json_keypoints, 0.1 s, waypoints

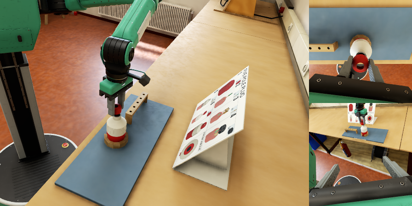R 372 -232 366, 27 80 -54, 94 -34 -4, 110. L 602 295 160, 0 0 -100, 48 -88 0, 38. Camera 1153 49 652, -65 47 -60, 50 86 13
{"right": {"points": [339.5, -328.2, 430.4, 310.5, -210.1, 368.5, 432.7, -254.2, 363.8]}, "left": {"points": [601.5, 295.3, 280.2, 615.7, 269.6, 160.3, 587.9, 320.8, 160.2]}}

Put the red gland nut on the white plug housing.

{"right": {"points": [338.8, -328.2, 430.4, 310.5, -209.9, 368.4, 432.5, -254.6, 363.8]}, "left": {"points": [608.4, 299.6, 274.4, 619.6, 277.9, 154.4, 596.5, 320.4, 154.3]}}
